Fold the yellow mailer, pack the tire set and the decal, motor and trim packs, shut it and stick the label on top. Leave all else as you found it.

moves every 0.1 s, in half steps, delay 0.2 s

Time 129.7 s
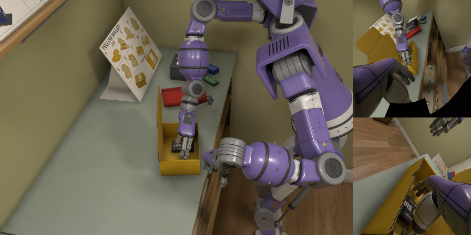C538 R494772555470595500498500400096t515491623i524611622m506603625r490541564e518665620 L521744485500600500535500406054t515487624i524419625m506419626r490460566e594722466

hold
hold
hold
hold
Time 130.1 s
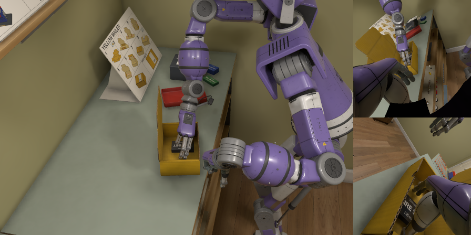C538 R494772555469595501498500400096t515488623i524606624m506606625r490540566e518665620 L522744485500600500535500406054t515487624i524419625m506419626r490460566e594722466

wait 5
R500494500
R500462500
R502424501e511438513
R511406502e516426523
R520408509500496500500e520426530
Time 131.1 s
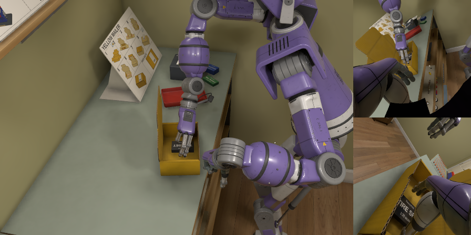C538 R494767555469595500498500400096t515488623i524606624m506606625r490540566e518662620 L521744485500600500535500406054t515487624i524419625m506419626r490460566e594722466

R522422538500480500500
R518434576503464499500
R514448603503452499500
R511458615503446499500
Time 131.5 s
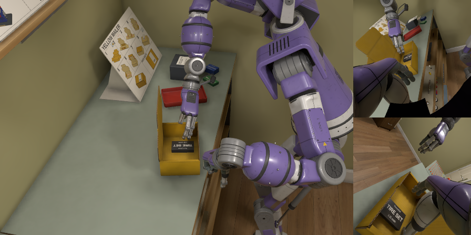C538 R498750558469595499504500400096t515488623i524606624m506606625r490540566e523647628 L522744485500600500535500406054t515487624i524419625m506419626r490460566e594722466

R513464621504444498500
R512464623504444498500e548518609
R512464623504442498500e550536605
R511464624505442499500e548550595
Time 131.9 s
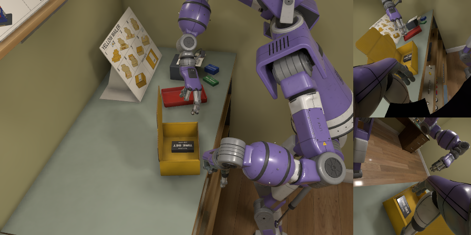C538 R502739583472595488545502411096t515488623i524606624m506606625r490540566e531645654 L522744485500600500535500406054t515487624i524419625m506419626r490460566e595722466

R508466625507444500500e544542575
R510466626506444497500e538522550
R510464622506444497500e530510536
R508466621505444499500
